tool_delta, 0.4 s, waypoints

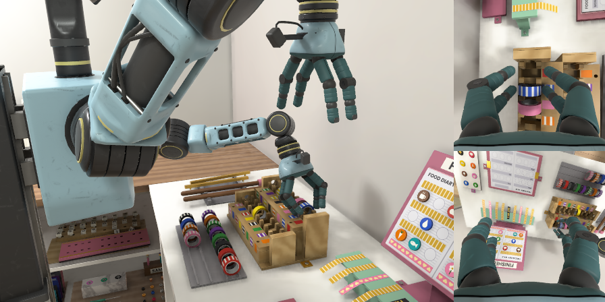R 142 116 603, 0 100 0, -47 0 88, 112, tips 19 -66 131, 19 66 131, -19 66 131, -19 -66 131. L 192 415 829, 26 86 -44, -95 14 -28, 43, tips 19 30 131, 19 -30 131, -19 -30 131, -19 30 131. Base. Camera 532, -1 30 95, 100 3 0

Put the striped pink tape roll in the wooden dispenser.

R500500500500500500500 L511505476500500499501t500500500i500499500m500500500r500500500 B500500500
